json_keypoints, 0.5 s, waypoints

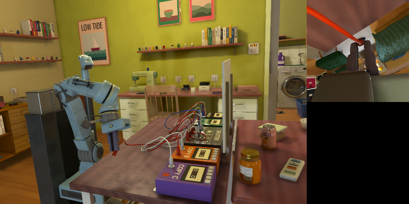R 443 -353 106, 25 -35 -91, 93 -17 32, 11. Base. Camera 853 -972 392, -37 91 -19, 93 36 -7
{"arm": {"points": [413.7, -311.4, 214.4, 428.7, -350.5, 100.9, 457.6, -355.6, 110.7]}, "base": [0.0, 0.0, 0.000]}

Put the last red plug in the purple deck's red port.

{"arm": {"points": [480.2, -361.8, 235.3, 516.8, -359.7, 120.5, 531.4, -371.9, 126.7]}}
